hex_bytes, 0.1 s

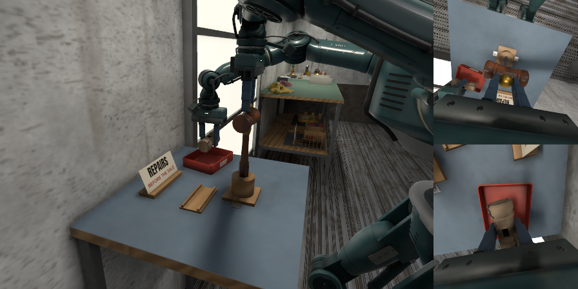R -19 309 847, 1 100 1, -94 1 35, 37. L 79 134 638, 0 100 0, -33 0 -94, 27. Base. Camera 390, 1 35 94, 100 -2 0

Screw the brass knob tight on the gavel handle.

800800800800800800FFF7FF7FC802800804AD1DCA800800800
